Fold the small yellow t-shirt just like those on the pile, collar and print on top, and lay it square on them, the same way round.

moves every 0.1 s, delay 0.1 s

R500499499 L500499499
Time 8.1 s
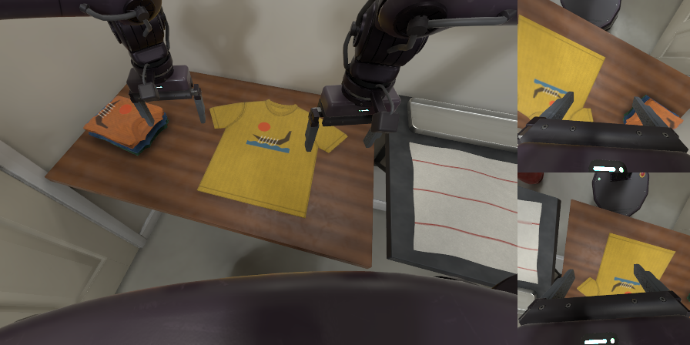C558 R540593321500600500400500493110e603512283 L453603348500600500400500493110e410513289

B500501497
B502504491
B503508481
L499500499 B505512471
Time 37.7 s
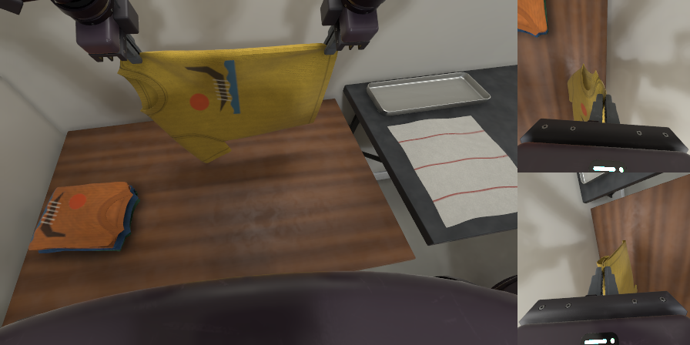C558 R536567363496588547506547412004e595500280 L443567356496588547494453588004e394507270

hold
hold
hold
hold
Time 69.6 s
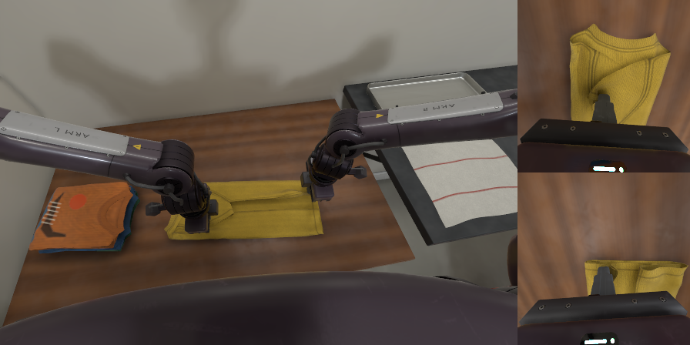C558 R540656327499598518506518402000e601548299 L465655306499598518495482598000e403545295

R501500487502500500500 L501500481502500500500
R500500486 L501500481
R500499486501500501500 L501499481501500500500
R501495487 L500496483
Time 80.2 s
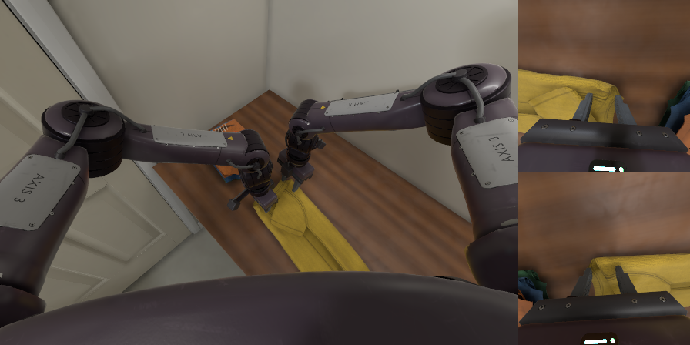C558 R527677344494599490560496420043e574561311 L504677326510599503440504580040e437568304

R499501499
hold
hold
hold
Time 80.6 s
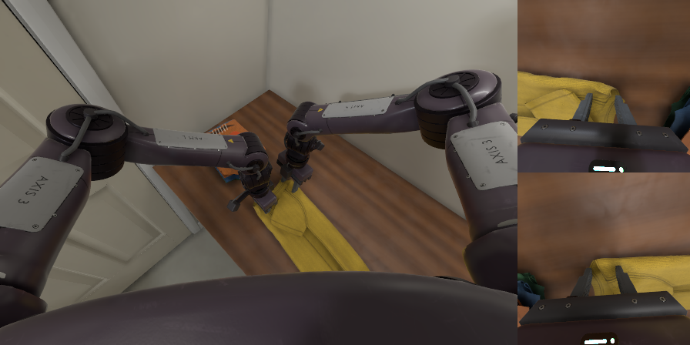C558 R527678345494599490560495420043e573561311 L504678326511599503440504580040e437568304

R500500498 L500500500
R500501498
L500501499
R499501499500500500497
L499501498
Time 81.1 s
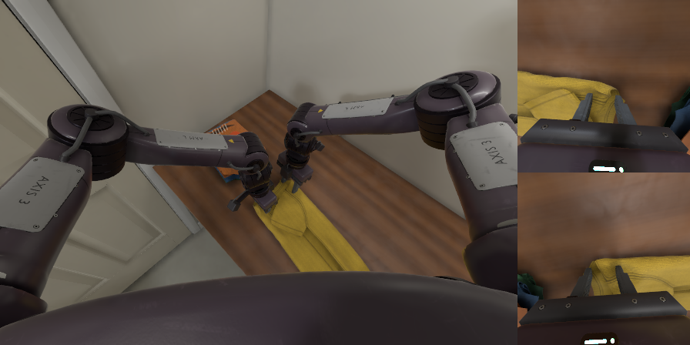C558 R527678344494599490560495420043e573562311 L504679326511599503440504580040e438569304

hold
R500500499500500500509 L499500499
R500501499 L500500499
L500501499
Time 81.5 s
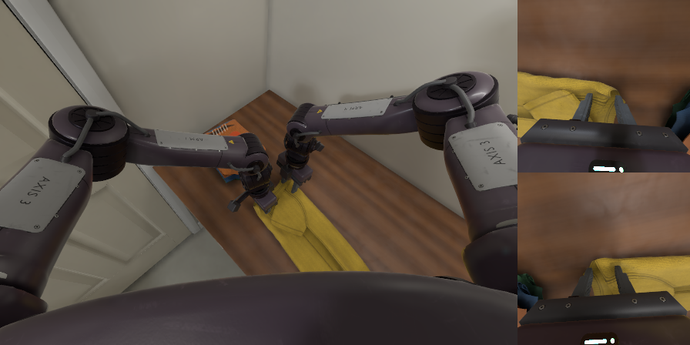C558 R527679344494599489560495420040e573562311 L504679326511599503440504580040e438569304

R500501499
L499501499
R500501498501500500493 L500501499500500500495
hold
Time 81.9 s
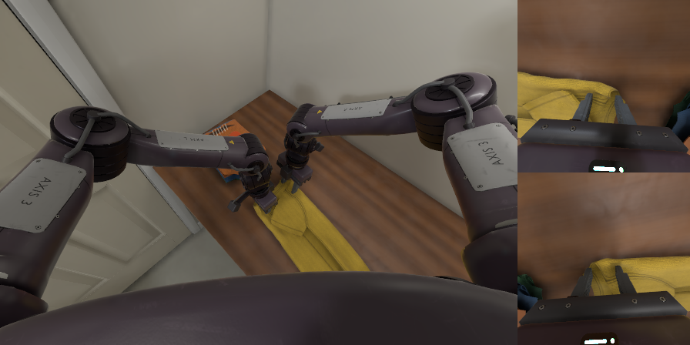C558 R527679344494599490560495420042e573562311 L504680326511599503440504580040e438569304

R500501499500500500500 L499501499
hold
R499502499
L500502499
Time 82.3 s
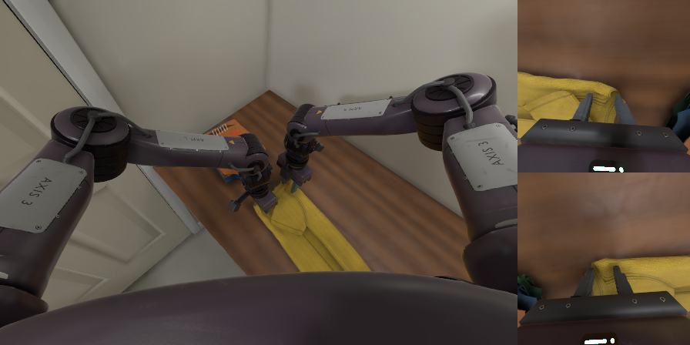C558 R527679345495599490560495420035e573563311 L504680327511599503440504580040e438569304

hold
R499501499
L499501499
hold
R499501499500500500495 L499501499500500500495
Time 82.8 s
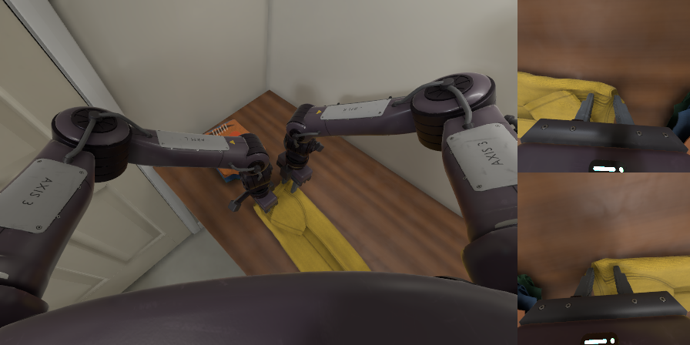C558 R527679345495599490560495420035e572563311 L504680327511599503440505580036e438569304

hold
hold
hold
R500502499501500501494 L499501499501500500494
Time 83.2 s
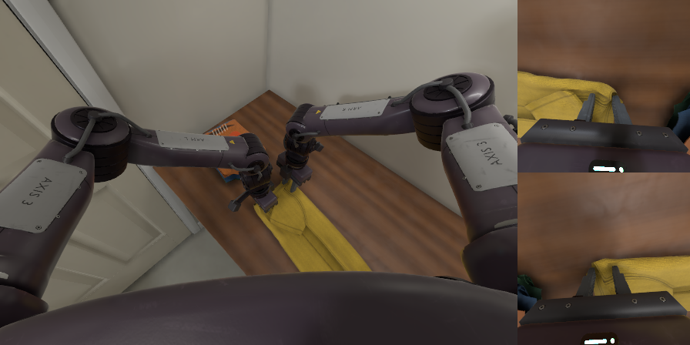C558 R527679345495599489560495420031e572563311 L504680327511599502440505580031e438569304

hold
R499501499500500500495 L498502500500500500495
hold
R499502499500500500494 L498501500500500500494
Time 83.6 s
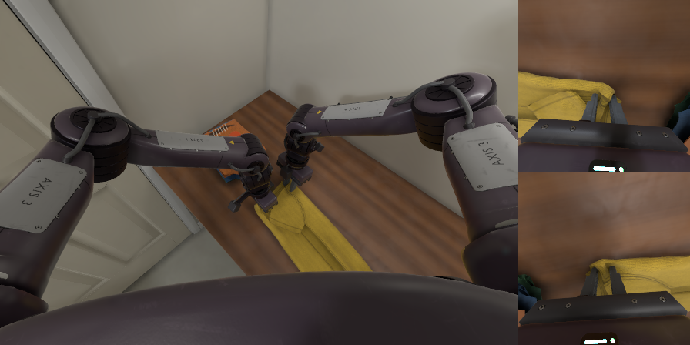C558 R527679345495599489560495420021e572563311 L504680327511599503440505580021e438570304

hold
R499502499501499501495 L499502499501500500495
hold
R500502499500500500494 L498502499500500501494
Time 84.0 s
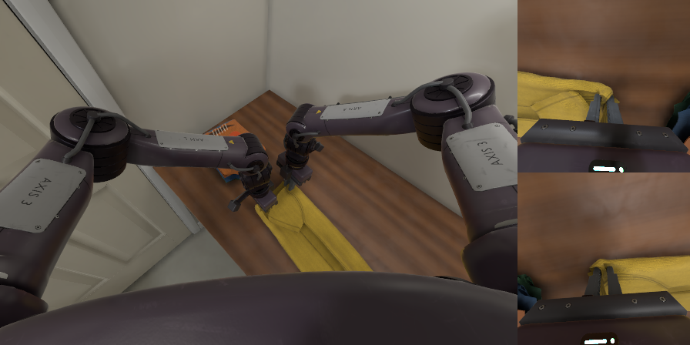C558 R527679345494599490561495421012e573562311 L505680327512599503440504580011e438570304

R499502500500500500494 L498502499500500501494
L499502499500500500500
R500501499
L498502499
